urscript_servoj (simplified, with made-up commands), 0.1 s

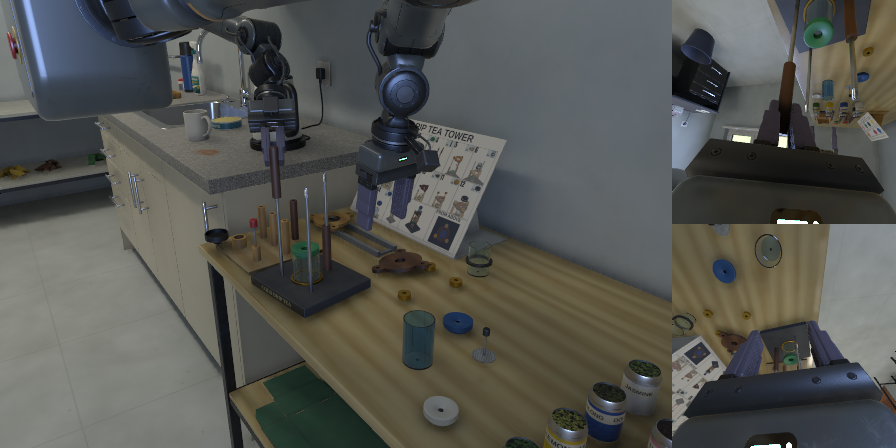R joints 105 67 -119 129 -66 1 54, 351 -274 1005, -2 18 -98, -100 -9 0, 64. L joints 89 44 -106 124 -43 16 55, 310 23 1043, -30 -60 -74, 89 -45 0, 17. Torso joints 498. Base. Camera -133 -895 1312, 50 78 -38, 84 -55 -2
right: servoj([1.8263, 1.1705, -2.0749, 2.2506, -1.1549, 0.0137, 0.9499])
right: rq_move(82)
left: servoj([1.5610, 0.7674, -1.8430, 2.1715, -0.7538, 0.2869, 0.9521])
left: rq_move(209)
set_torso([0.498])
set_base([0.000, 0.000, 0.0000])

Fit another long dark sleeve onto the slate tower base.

right: servoj([1.8248, 1.1702, -2.0756, 2.2497, -1.1533, 0.0124, 0.9488])
left: servoj([1.5051, 0.7490, -1.8815, 2.1285, -0.7237, 0.2479, 0.8881])
left: rq_move(228)
set_base([0.000, 0.000, -0.0001])
